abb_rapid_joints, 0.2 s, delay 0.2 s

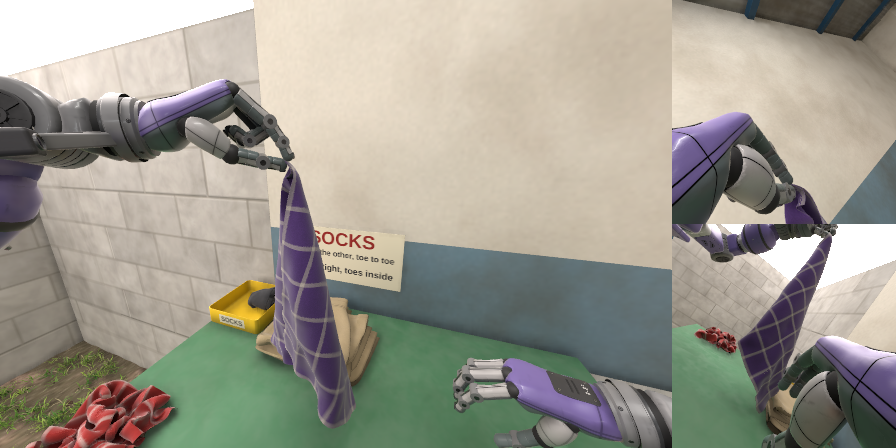R joints 74 45 -43 99 120 -60 -59, 483 -50 982, 2 57 -82, 3 82 57, 51, tips 14 14 124, 21 80 125, 3 80 126, -13 80 122. L joints 130 93 -57 122 128 -35 -9, 412 225 1342, 59 -58 -57, -41 40 -82, 0, tips 14 -41 124, 17 -55 125, 6 -45 63, -10 -43 56. Torso joints 407. Base. Head 25 15. Camera 180 40 1336, 87 41 -26, 42 -91 0
T_ROB_R: MoveAbsJ [73.7,45.1,-42.9,99.3,119.7,-59.8,-59.2], vmax, fine, tool0;
T_ROB_R: g_MoveTo 51.3;
T_ROB_R: Set_thumb [14.5,13.9,124.3];
T_ROB_R: Set_index [21.4,80.0,125.3];
T_ROB_R: Set_middle [3.5,80.4,125.6];
T_ROB_R: Set_ring [-12.7,80.5,121.9];
T_ROB_L: MoveAbsJ [130.0,93.3,-57.4,122.3,128.1,-35.0,-8.7], vmax, fine, tool0;
T_ROB_L: g_MoveTo 0.0;
T_ROB_L: Set_thumb [13.7,-41.5,123.6];
T_ROB_L: Set_index [17.0,-55.3,124.7];
T_ROB_L: Set_middle [6.5,-44.7,62.5];
T_ROB_L: Set_ring [-10.1,-42.8,55.7];
Set_torso [406.5];
Set_base [0.0,0.0,0.0];
Set_head [25.1,15.0];

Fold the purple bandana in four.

T_ROB_R: MoveAbsJ [74.0,44.5,-43.2,98.7,119.4,-59.9,-59.2], vmax, fine, tool0;
T_ROB_R: g_MoveTo 51.5;
T_ROB_R: Set_thumb [14.6,14.4,124.3];
T_ROB_R: Set_index [21.4,79.4,125.4];
T_ROB_R: Set_middle [3.5,80.6,125.6];
T_ROB_R: Set_ring [-12.7,80.6,121.9];
T_ROB_L: MoveAbsJ [129.8,93.2,-57.9,121.7,128.6,-34.9,-9.7], vmax, fine, tool0;
T_ROB_L: Set_thumb [16.5,-50.9,119.2];
T_ROB_L: Set_index [18.4,-44.8,120.6];
T_ROB_L: Set_middle [6.4,-44.8,62.5];
Set_base [-78.5,-60.2,3.7];
Set_head [25.1,15.1];
